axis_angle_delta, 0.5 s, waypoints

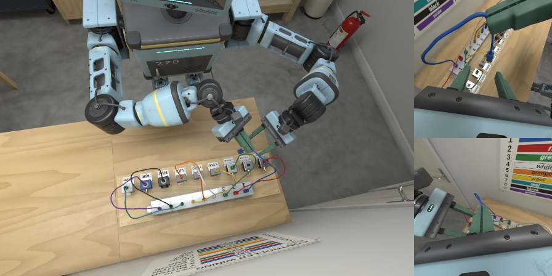R 547 147 1206, 70 50 -51, 59 -81 1, 2. L 524 199 1131, 24 -63 -74, -94 -35 0, 56. Base. Camera 706 -73 1847, -31 14 -94, 19 98 9

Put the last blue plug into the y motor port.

right position: 0.0 0.0 0.0; gripper: 0.0
left position: 0.1 -1.9 0.0; rotation: -0.17 0.70 0.69 5.9; gripper: 4.0
base: 0.0 0.0 0.0
